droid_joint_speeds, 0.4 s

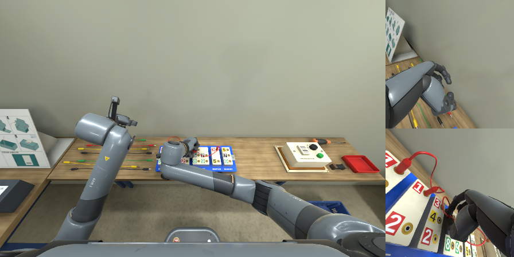R joints 32 12 -67 96 -13 -109 72, 486 -4 47, 1 -37 -93, 97 -21 10, 0, tips 16 36 107, 25 57 109, 6 44 69, -13 40 61. L joints 0 25 -10 137 -2 -90 103, 530 268 228, 59 -41 -70, -44 -89 16, 9, tips 17 -28 107, 26 -64 109, 6 -44 75, -13 -40 67. Torso joints 722. Base. Head 0 48. Camera 129 0 625, 67 0 -74, 0 -100 0

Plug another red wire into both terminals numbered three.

[0.00, 0.00, 0.00, 0.00, 0.00, 0.00, 0.00, 1.00, 0.000, 0.000, 0.000, -0.003, -0.001, -0.001, 0.000, 0.000, -0.007, 0.000, 0.003, -0.010, 0.00, 0.00, 0.00, 0.00, 0.00, 0.00, 0.00, 0.90, 0.000, 0.000, 0.000, 0.000, 0.000, 0.000, 0.000, 0.000, 0.000, 0.000, 0.000, 0.000, 0.000, 0.000, 0.000, 0.000, 0.00, 0.00]
